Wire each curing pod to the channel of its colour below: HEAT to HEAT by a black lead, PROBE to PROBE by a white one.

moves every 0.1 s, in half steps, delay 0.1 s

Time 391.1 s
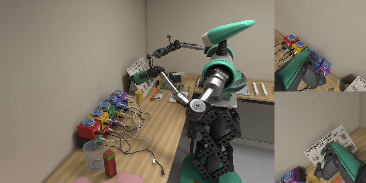C525 R533633702428547448451518585016t517525607i517569608m507544574r490540566l479539560e660627725 L493633589478547586593482534015t517474606i517432607m506456574r490460566l479461560e574645496

B502516506
L497502492 B502523509
B503530511
B504535513
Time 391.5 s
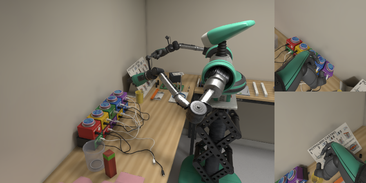C525 R528633694429546447449518584016t517525607i517569608m507544574r490540566l479539560e655627720 L490633580476547585592483536015t517474606i517432607m506456574r490460566l479461560e573645489

B504540515
B504545517
B504550519
B505554521
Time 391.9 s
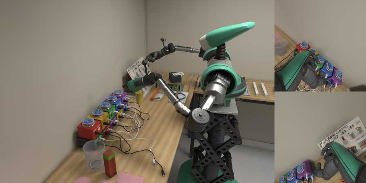C525 R516633672432546443445518581016t517525607i517569608m507544574r490540566l479539560e643627705 L484633556472547584590483540015t517474606i517432607m506456574r490460566l479461560e571645470

B505558522
B505561523
B505563523
B506565524
